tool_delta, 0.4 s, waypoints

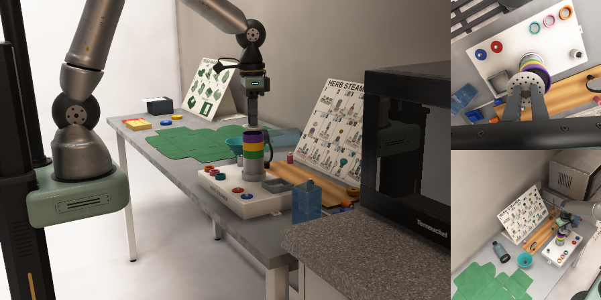R 62 277 1233, 0 100 0, -9 0 100, 13. Base. Camera 491, -1 28 96, 100 4 0

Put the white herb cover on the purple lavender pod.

R500514505500500500488
